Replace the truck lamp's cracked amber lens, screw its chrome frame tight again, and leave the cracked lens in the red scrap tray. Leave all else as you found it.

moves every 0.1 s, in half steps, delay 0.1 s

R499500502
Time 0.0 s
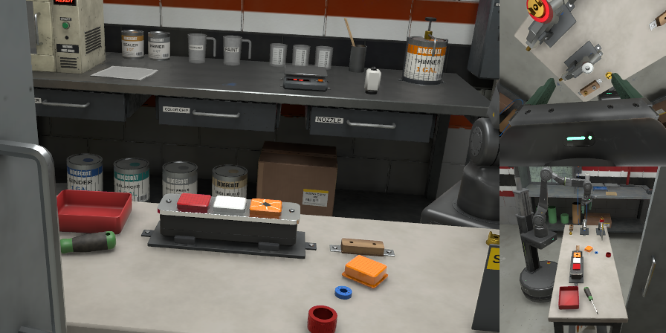C521 R639583473500600500421500562110e658504561

R499494502
R499482502e500484500
R499468502e500466500
R499456502e500456500
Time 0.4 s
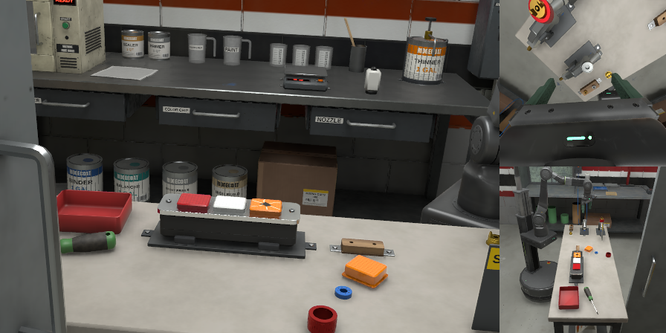C521 R639580473500600500421500562110e658503561

R501448503e499456502
R501448503e499458502
R499456502e500460500
R499458502e500460500
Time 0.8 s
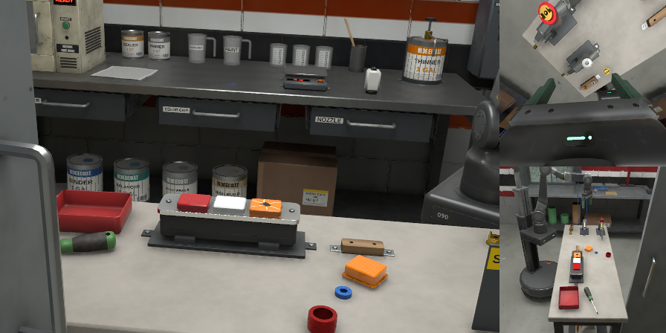C521 R639569473500600500421500562110e658493561

R499458502e500460500
R499460502e500460500
R499462502e500460500
R499464502e500460500
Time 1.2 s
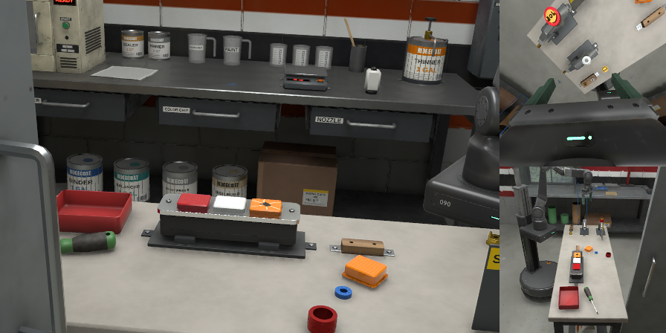C521 R639561473500600500421500562110e658484561

R499472502e501460498
hold
hold
hold
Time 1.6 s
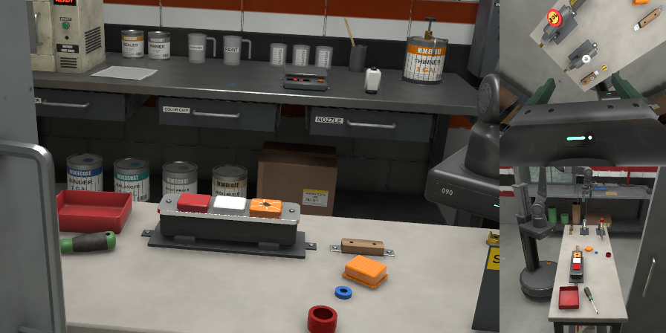C521 R639556473500600500421500562110e658477561

hold
hold
hold
B502496500
B507488500
